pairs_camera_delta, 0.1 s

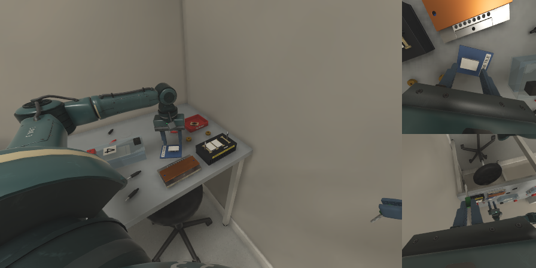R 341 132 269, -42 23 88, -81 34 -48, 10. L -117 32 629, 0 79 61, -100 5 -6, 52. Base. Head 36 37. Camera 457, 0 -80 -60

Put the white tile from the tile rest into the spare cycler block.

R: position x=+0 y=+0 z=+0 grip=-10 | L: position x=+0 y=+14 z=+9 | base forward=+0 left=+0 turn_left=+0.0
